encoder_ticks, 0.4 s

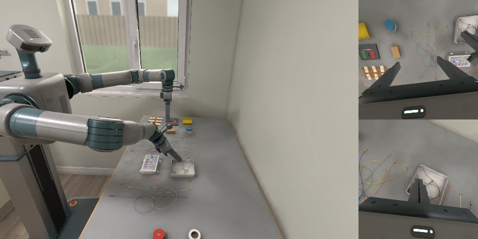R joints 94 23 -117 101 -133 53 84, 728 -44 46, 58 17 -80, 28 -96 0, 2. L joints 91 35 -80 89 -89 100 -125, 665 205 198, 0 0 -100, 0 -100 0, 128. Torso joints 690. Camera 671 -875 676, 6 90 -42, 100 -5 2
3118,2306,721,3197,532,2653,3005,2,3087,2441,1132,3059,1032,3188,620,128,690

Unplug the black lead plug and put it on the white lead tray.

3104,2311,717,3173,545,2631,2981,0,3087,2441,1132,3059,1032,3188,620,128,690
